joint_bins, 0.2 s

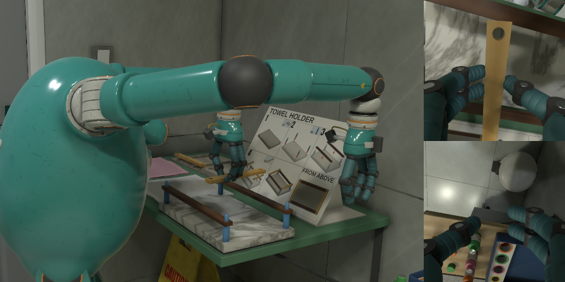R joints 95 75 -85 77 104 -86 -9, 524 -396 178, 0 0 -100, 87 50 1, 29, tips 0 -24 145, 12 23 146, -12 23 146. L joints 97 19 -67 98 90 -96 34, 337 -90 148, -1 1 -100, -44 90 1, 17, tips 0 17 145, 12 -16 146, -12 -17 146. Torso joints 483. Base. Camera -77 -1309 507, 29 94 -21, 96 -29 3

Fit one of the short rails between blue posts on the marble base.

128 128 128 128 128 128 128 60 128 128 128 128 128 128 128 128 128 138 103 128 99 126 128 107 4 128 128 128 128 128 128 128 128 128 128 128 128 128
